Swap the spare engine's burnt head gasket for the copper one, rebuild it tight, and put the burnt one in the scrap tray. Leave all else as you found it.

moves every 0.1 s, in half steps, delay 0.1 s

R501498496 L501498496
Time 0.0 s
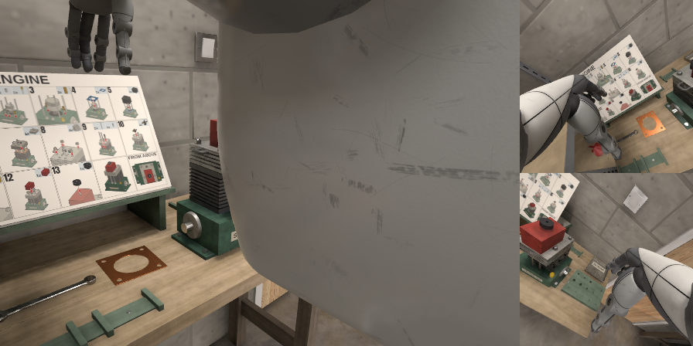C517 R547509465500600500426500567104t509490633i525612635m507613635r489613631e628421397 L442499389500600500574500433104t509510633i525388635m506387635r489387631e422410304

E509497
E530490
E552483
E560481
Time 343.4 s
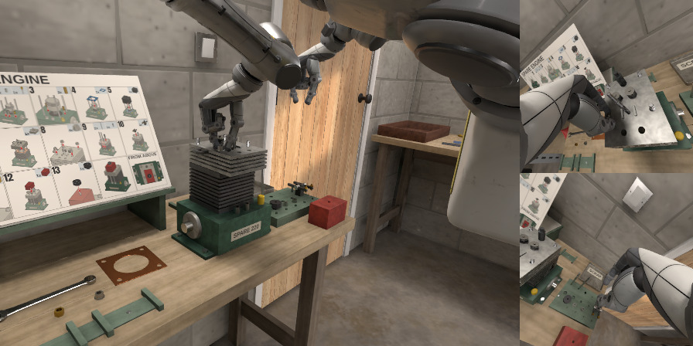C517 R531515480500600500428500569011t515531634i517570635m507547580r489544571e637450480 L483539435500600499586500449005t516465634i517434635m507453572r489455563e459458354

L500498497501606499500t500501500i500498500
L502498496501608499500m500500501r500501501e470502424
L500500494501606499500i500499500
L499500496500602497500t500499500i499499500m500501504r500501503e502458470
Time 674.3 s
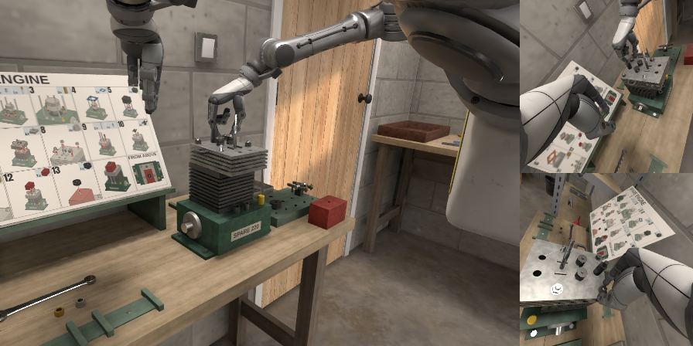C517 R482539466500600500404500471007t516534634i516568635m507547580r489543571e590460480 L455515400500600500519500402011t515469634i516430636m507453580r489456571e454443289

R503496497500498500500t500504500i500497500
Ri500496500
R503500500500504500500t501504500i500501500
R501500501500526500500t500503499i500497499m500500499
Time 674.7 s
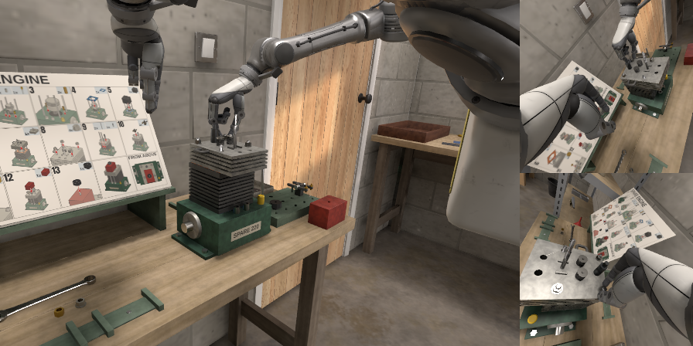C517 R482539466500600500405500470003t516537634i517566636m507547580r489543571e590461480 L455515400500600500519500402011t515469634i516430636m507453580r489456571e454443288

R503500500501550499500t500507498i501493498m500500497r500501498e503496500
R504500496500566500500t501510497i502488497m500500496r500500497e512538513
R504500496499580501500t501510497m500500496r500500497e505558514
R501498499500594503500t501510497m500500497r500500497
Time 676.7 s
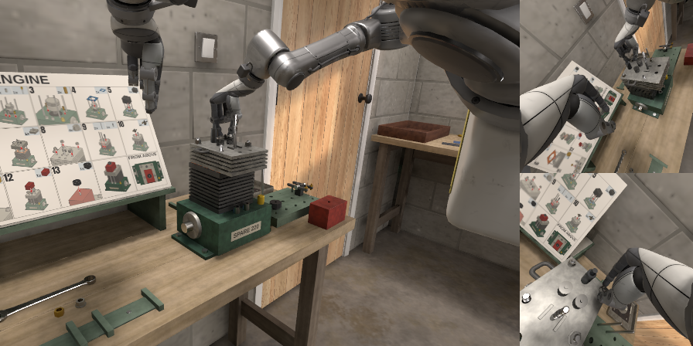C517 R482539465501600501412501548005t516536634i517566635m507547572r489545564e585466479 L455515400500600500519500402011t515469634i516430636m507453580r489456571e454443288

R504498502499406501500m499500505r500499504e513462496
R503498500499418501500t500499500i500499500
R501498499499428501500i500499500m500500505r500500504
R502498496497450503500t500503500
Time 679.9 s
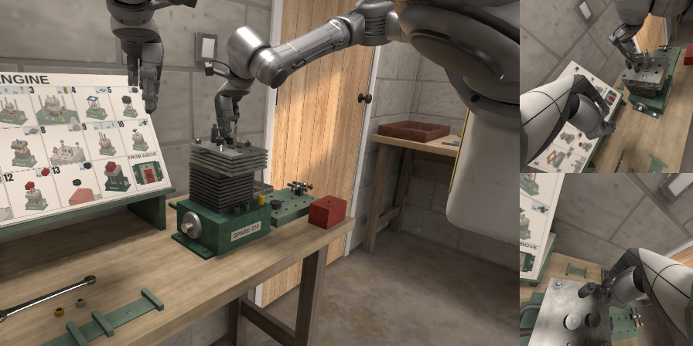C517 R482539466501600500454500589002t516538634i518565634m507549568r489547561e573464473 L455515400500600500519500402011t515469634i516430636m507453580r489456571e454443289

R506498500499394501500
R503498500497396503500e562500524
R503498500497396503500t500499500m500499502r500500501
R504498502499404501500i500499500e517464498
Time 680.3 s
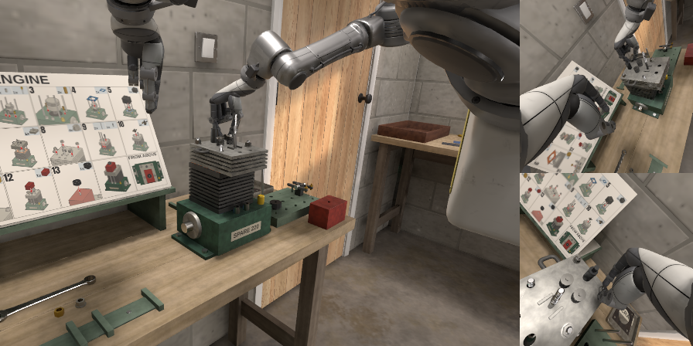C517 R482539465501600501406501533004t516536634i517566634m507548569r489546561e588463480 L455515400500600500519500402011t515469634i516430636m507453580r489456571e454443288

R503498503497420503500r500500501
R501498501499430501500i501498500e490498495
R501496499500446503500t500502500i499504501m499499510r501498510
R503496497499476501500t500504501
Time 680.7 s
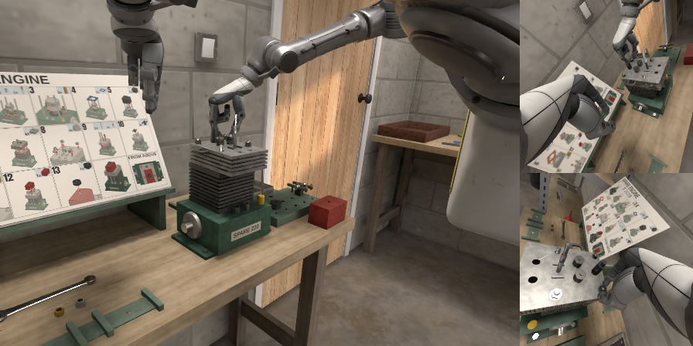C517 R482539466500600501403501476005t516536634i517566635m507547571r489545563e589458479 L455515400500600500519500402011t515469634i516430636m507453580r489456571e454443289

Rm500500507
R503498497500498500500t500502499i500496499r500500501
Rt500505497i501491498m500501498r500500497
R501500499500502500500t500505497i501492498m500500496
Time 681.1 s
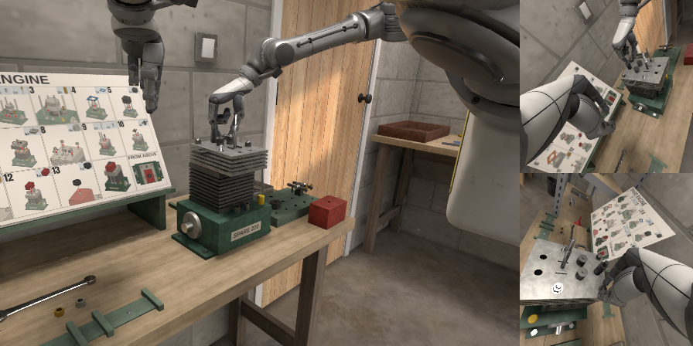C517 R482539466500600500405500470002t516538634i517567635m507547580r490544571e590461480 L455515400500600500519500402011t515469634i516430636m507453580r489456571e454443289

R501498501500518500500t500508497i501493498r500500497
R503498500500544500500t500508498i501493498m500500497r500500497e503494500
R504498499500562500500t500507498i501493498m500500497r500500497
R504500496500574500500t500506499i501494499m500500497r500500497
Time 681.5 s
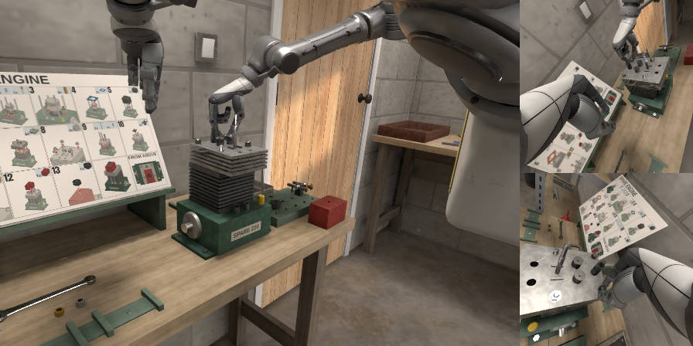C517 R482539466501600500400501491000t517539633i517564634m507547575r490544567e590459480 L455515400500600500519500402011t515469634i516430636m507453580r489456571e454443289

R503500497501590501500t500507498i501493498m500500497r500500497
R501498499501600501500t500508497i501491497m500500497r500501497
R500500497501606501500t500509497i501490497m500500497r500501497
R500498497501606501500t501510497m500500497e424506470
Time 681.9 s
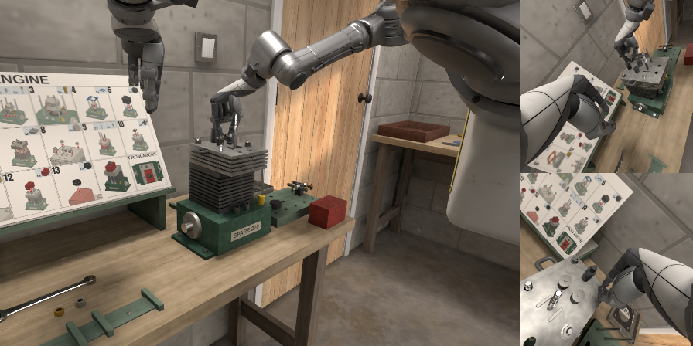C517 R482539466500600499416501554001t517539634i517564635m507547571r490544563e588463480 L455515400500600500519500402011t515469634i516430636m507453580r489456571e454443289

R500498497503606500500t501510497m500501497r499501498
R501498499501606499500t501511497e408502452
R501498499501606499500
R501498499503584497500t501506499i501496499
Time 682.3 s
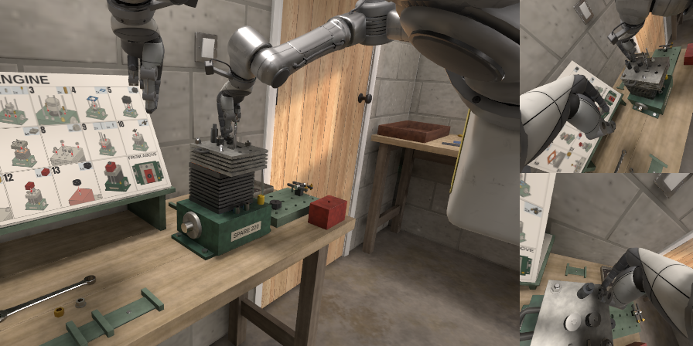C517 R482539466499600499477501597002t516538634i517563635m507548568r489546560e573464473 L455515400500600500519500402011t515469634i516430636m507453580r489456571e454443289

Rt500501500i500499500m500500501
R503498500500488497500t500499500i500501500r501500501e499496499
R504498502501440499500
R504498502500408500500t500499500i500502500
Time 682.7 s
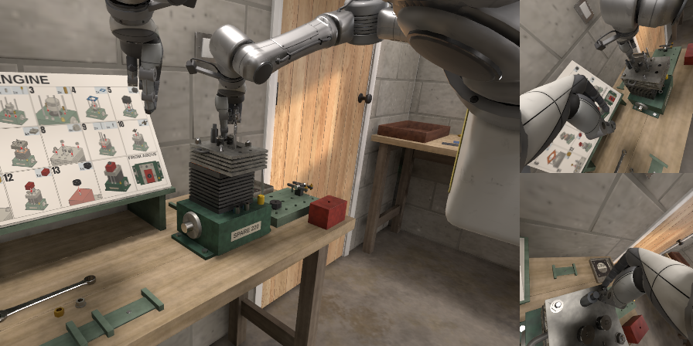C517 R482539466500600500493500600003t516537634i517564635m507548569r489546561e565465468 L454515400500600500519500402011t515469634i516430636m507453580r489456571e454443289

R506500500500396500500t500499500e582500546
R506500500500394500500t500499499
R506498500499394501500i500499500e578504536
R504498502499394501500i500499500
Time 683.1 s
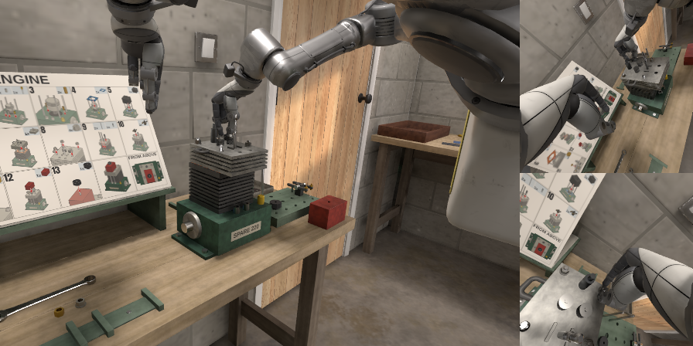C517 R482539465501600501427500569005t516535634i517566635m507548569r490546561e580464477 L455515400500600500519500402011t515469634i516430636m507453580r489456571e454443288

R504498502499396501500t500499500m500499502r500499501
R504498502497402503500e521466499
R503498500497416503500i500499500r500499501
R501498499499428501500e487488493
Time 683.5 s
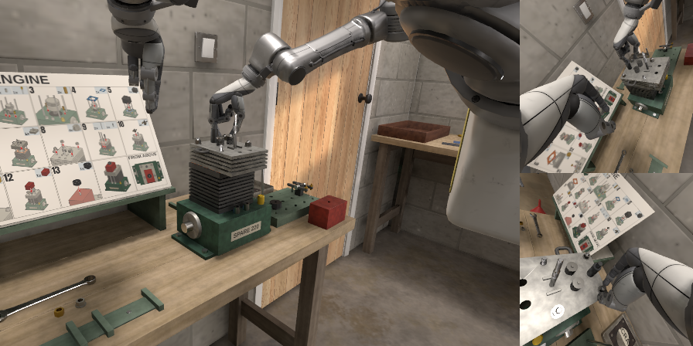C517 R482539466501600501400501503007t516535633i516569636m507547571r490545562e590460480 L455515400500600500519500402011t515469634i516430636m507453580r489456571e454443289

R502498496499442501500t500500501i500499500m499500510r500499509e491532505
R503498497499470501500t500502501
Rt501503501
R503498500500498500500t501505500
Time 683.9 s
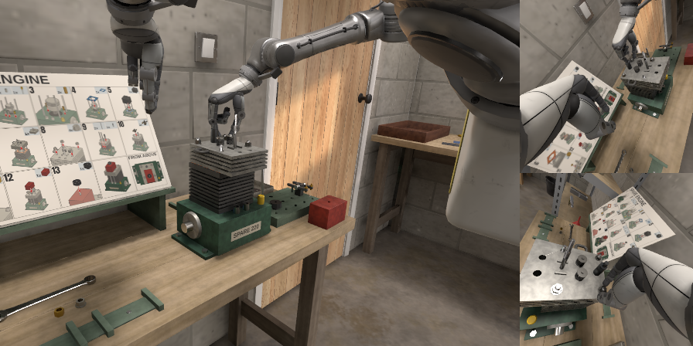C517 R482539466500600500404500471005t516536634i516568636m506547580r490543570e590461480 L455515400500600500519500402011t515469634i516430636m507453580r489456571e454443289

R503498497500496500500t501505500
R503498497500500500500t500501500i500498500
R501500499500514500500t500504498i501494498m500500499
R501500501500540500500t501509497i502489497m500500497r500500497
